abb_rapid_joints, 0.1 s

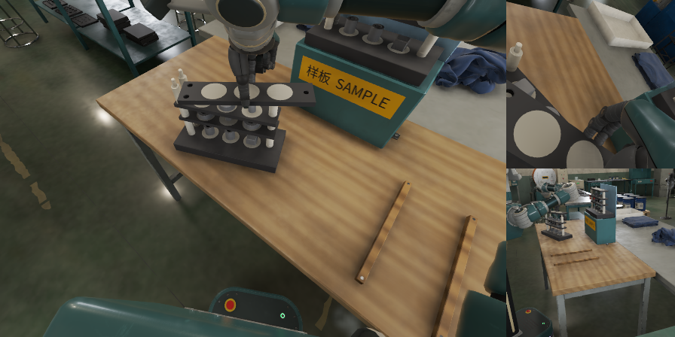R joints 113 19 -88 110 78 -89 84, 472 83 240, -3 -2 -100, 99 12 -3, 54, tips 15 13 124, 24 81 125, 6 82 125, -10 42 56, -22 41 51. Torso joints 615. Base. Camera 123 10 503, 54 9 -84, 17 -99 0
MoveAbsJ [112.6,19.3,-87.9,110.0,77.9,-88.9,83.9], vmax, fine, tool0;
g_MoveTo 54.0;
Set_thumb [14.6,12.5,124.4];
Set_index [24.0,81.3,125.2];
Set_middle [6.2,81.7,125.0];
Set_ring [-10.4,42.0,56.1];
Set_little [-21.8,41.3,50.8];
Set_torso [614.7];
Set_base [0.0,0.0,0.0];

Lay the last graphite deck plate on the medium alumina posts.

MoveAbsJ [114.0,11.2,-88.4,97.6,78.6,-92.8,87.1], vmax, fine, tool0;
g_MoveTo 39.5;
Set_thumb [17.0,45.3,116.5];
Set_index [22.7,63.6,122.3];
Set_middle [5.6,65.9,121.1];
Set_ring [-10.6,42.2,55.9];
Set_little [-21.4,41.3,50.7];
Set_base [0.0,-0.1,0.0];
